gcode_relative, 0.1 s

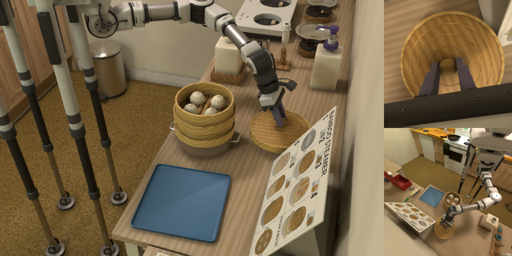R 845 -289 97, 37 -18 -91, -43 -90 0, 29. Base. Camera 537 -1369 972, 0 77 -64, 100 -3 -3

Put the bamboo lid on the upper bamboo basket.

G91 G1 X-1.1 Y0.6 Z22.9 A0.0 B0.0 C0.0 S0.4
